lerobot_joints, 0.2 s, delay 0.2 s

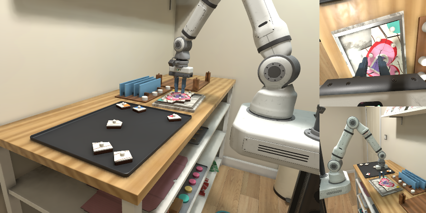R joints 16 23 123 -1 34 -100, 472 -116 954, 0 -1 -100, 100 -8 0, 26. Torso joints 538. Base. Camera 107 847 1200, 42 -85 -31, -89 -45 4
{"j1.pos": 15.6, "j2.pos": 22.6, "j3.pos": 123.3, "j4.pos": -0.6, "j5.pos": 33.8, "j6.pos": -100.2, "grip.pos": 24, "t1.pos": 538.0, "forward.pos": 0.0, "left.pos": 0.0, "turn_left.pos": 0.0}

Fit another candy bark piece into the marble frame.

{"j1.pos": 4.7, "j2.pos": 25.2, "j3.pos": 118.7, "j4.pos": 0.0, "j5.pos": 35.9, "j6.pos": -71.8, "grip.pos": 24, "t1.pos": 538.1, "forward.pos": -0.2, "left.pos": 0.0, "turn_left.pos": 0.0}
